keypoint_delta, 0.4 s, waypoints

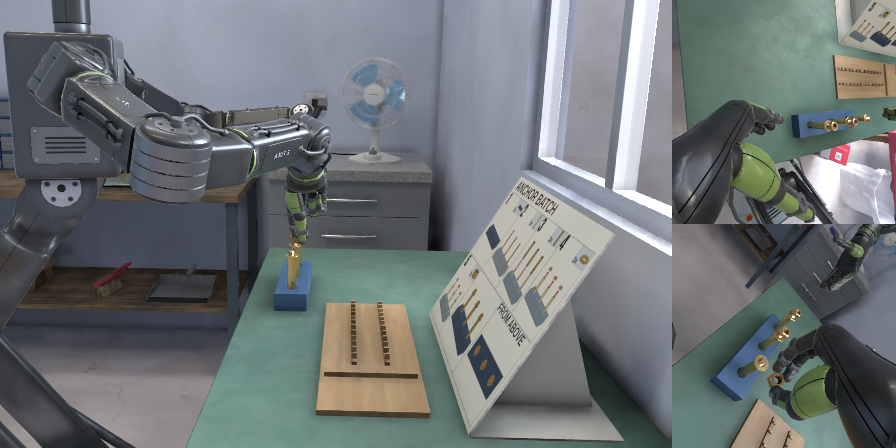R -59 292 1165, 9 99 8, -15 -6 99, 12, tips 15 34 123, 24 63 125, 7 59 125, -10 42 56, -22 42 51. L -88 252 1518, -47 36 -81, -74 -66 13, 96, tips 15 12 123, 21 -106 124, 4 -106 125, -13 -107 122, -28 -104 102. Base. Camera 441, 0 23 97, 100 -2 0

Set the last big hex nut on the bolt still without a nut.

R503507538473500500470502475t501506499i499495499m500499500r500500500l501499501 L499500500501500499501500501t500500500i500500500m500500500 B500500500
